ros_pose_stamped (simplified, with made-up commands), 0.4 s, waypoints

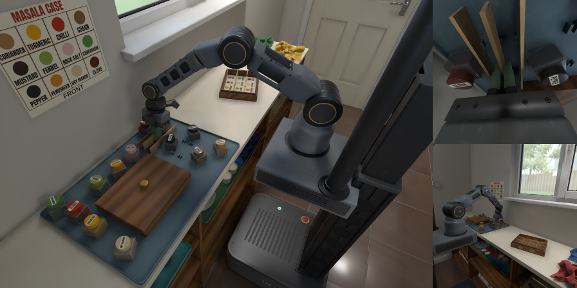R 605 180 44, 0 17 -98, -100 0 0, 3. Base. Camera 46 734 703, 33 -64 -69, -88 -48 2
pose: {position: {x: 0.6047, y: 0.1799, z: 0.0438}, orientation: {x: -0.703, y: 0.706, z: 0.062, w: 0.062}}
gripper: {position: 0.0032}
base: {forward: 0.0000, left: 0.0000, turn_left: 0.000}

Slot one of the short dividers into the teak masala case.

pose: {position: {x: 0.6004, y: 0.1481, z: 0.0986}, orientation: {x: -0.679, y: 0.729, z: 0.059, w: 0.065}}
gripper: {position: 0.0004}
